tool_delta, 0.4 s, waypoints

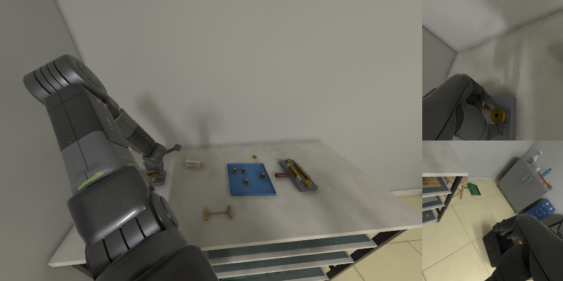R 481 264 -230, 1 100 0, 82 -1 57, 96, tips 15 -12 123, 21 106 124, 4 106 125, -13 107 122, -28 104 102. L -273 527 516, 0 100 0, 61 0 -80, 12, tips 16 -28 124, 15 -64 126, 6 -45 63, -10 -43 56, -22 -42 51. Base. Head 56 32. Camera 576, -1 54 84, 100 2 0

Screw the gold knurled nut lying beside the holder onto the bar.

R499500500 L501500495501500413506t500504500i500495500m500500501r500500501l500500500 B500500500
